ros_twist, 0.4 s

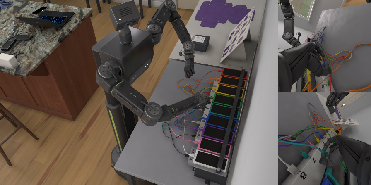R 467 145 99, 23 12 -97, -36 93 3, 2, tips 14 28 90, 18 48 91, 6 38 52, -8 37 46, -18 36 42. L 266 336 113, 36 4 -93, -19 98 -3, 13, tips 14 -22 90, 14 -58 92, 6 -37 63, -9 -34 56, -18 -33 50. Base. Camera 918 -864 1370, -49 51 -71, 79 60 -11

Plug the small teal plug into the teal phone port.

right_twist: {linear: {x: 0.011, y: 0.003, z: -0.002}, angular: {x: 0.08, y: 0.01, z: -0.10}}
right_gripper: {position: 0.000}
right_thumb: {thumb_x: 0.003, thumb_y: -0.001, thumb_z: 0.001}
right_index: {index_x: 0.000, index_y: 0.000, index_z: 0.000}
right_middle: {middle_x: 0.000, middle_y: 0.000, middle_z: 0.000}
right_ring: {ring_x: 0.000, ring_y: 0.000, ring_z: 0.000}
right_little: {little_x: 0.000, little_y: -0.002, little_z: 0.002}
left_twist: {linear: {x: 0.000, y: 0.000, z: 0.000}, angular: {x: 0.00, y: 0.00, z: 0.00}}
left_gripper: {position: 0.013}
left_thumb: {thumb_x: 0.000, thumb_y: 0.000, thumb_z: 0.000}
left_index: {index_x: 0.000, index_y: 0.000, index_z: 0.000}
left_middle: {middle_x: 0.000, middle_y: 0.000, middle_z: 0.000}
left_ring: {ring_x: 0.000, ring_y: 0.000, ring_z: 0.000}
left_little: {little_x: 0.000, little_y: 0.000, little_z: 0.000}
cmd_vel: {linear: {x: 0.000, y: 0.000}, angular: {z: 0.000}}
